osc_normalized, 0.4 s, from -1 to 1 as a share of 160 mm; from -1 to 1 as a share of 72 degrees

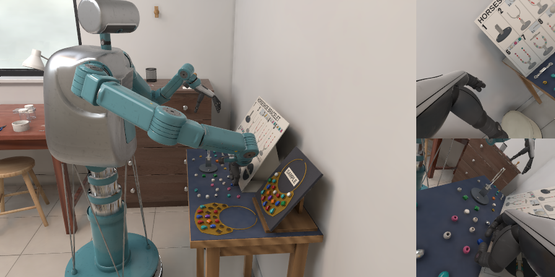R 544 -218 13, -1 0 -100, -3 100 0, 7, tips 18 32 106, 18 63 108, 6 43 74. L 480 279 158, 0 0 -100, -100 0 0, 96, tips 15 12 123, 21 -106 124, 4 -106 125. Base. Camera 360 -1212 581, 8 93 -36, 100 -8 2

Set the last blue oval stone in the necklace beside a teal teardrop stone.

[0.004, 0.012, -0.060, 0.001, -0.002, 0.001, 0.86, 0.000, 0.000, 0.000, 0.000, 0.000, 0.000, 0.000, 0.000, 0.000, 0.000, 0.000, 0.000, 0.000, 0.000, 0.000, -1.00, 0.000, 0.000, 0.000, 0.000, 0.000, 0.000, 0.000, 0.000, 0.000, 0.000, 0.000, 0.000]
